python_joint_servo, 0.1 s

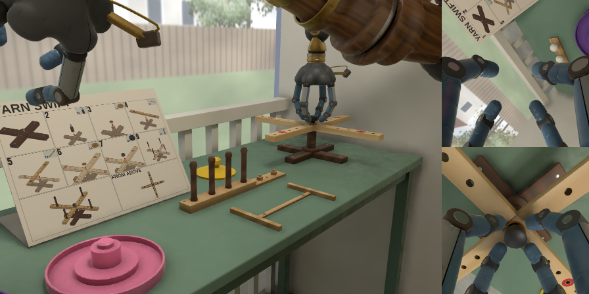R joints -97 -60 72 84 60 -71 -77, 555 -578 142, 0 0 -100, 2 100 0, 45, tips 0 -32 179, 32 0 179, 0 32 179, -32 0 179. L joints 71 -24 -21 137 35 -80 -42, 504 419 357, 81 0 -58, -57 -14 -81, 70, tips 0 45 179, 45 0 179, 0 -45 179, -45 0 179. Torso joints 632. Base. Camera -20 666 382, 60 -76 -25, -79 -62 0
right.servo_j([-1.697, -1.050, 1.257, 1.470, 1.050, -1.245, -1.351])
right.gripper.move(0.045)
right.move_thumb(0.000, -0.032, 0.179)
right.move_index(0.032, 0.000, 0.179)
right.move_middle(0.000, 0.032, 0.179)
right.move_ring(-0.032, 0.000, 0.179)
left.servo_j([1.247, -0.414, -0.359, 2.398, 0.604, -1.400, -0.729])
left.gripper.move(0.070)
left.move_thumb(0.000, 0.045, 0.179)
left.move_index(0.045, 0.000, 0.179)
left.move_middle(0.000, -0.045, 0.179)
left.move_ring(-0.045, 0.000, 0.179)
torso.move(0.632)
base.move(0.000, 0.000, 0.000)

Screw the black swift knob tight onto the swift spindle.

right.servo_j([-1.710, -1.087, 1.220, 1.472, 1.087, -1.211, -1.608])
left.servo_j([1.247, -0.414, -0.359, 2.398, 0.603, -1.401, -0.728])
left.move_index(0.044, 0.000, 0.179)
